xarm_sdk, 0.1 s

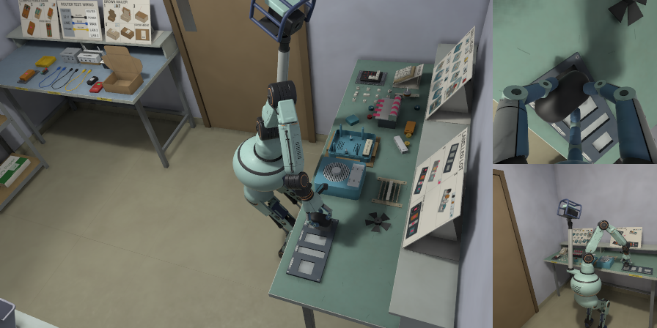R 348 -281 68, 35 10 -93, 59 -80 14, 50, tips 0 -37 147, 20 11 143, -33 20 147. Base. Camera 849 -1249 1569, -47 53 -71, 85 50 -18
arm.set_servo_cartesian([347.8, -281.3, 68.3, 171.6, -19.9, 39.3])
arm.set_gripper_position(297)
arm.move_thumb(0.0, -37.1, 146.8)
arm.move_index(19.8, 11.4, 142.6)
arm.move_middle(-32.9, 20.0, 146.6)
base.move(0.0, 0.0, 0.0)

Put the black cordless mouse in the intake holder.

arm.set_servo_cartesian([347.3, -280.5, 50.3, 171.4, -19.7, 39.5])
arm.set_gripper_position(207)
arm.move_thumb(0.0, -26.2, 143.3)
arm.move_index(19.5, 11.3, 142.5)
arm.move_middle(-22.6, 6.2, 142.5)
base.move(-0.1, 0.1, 0.0)
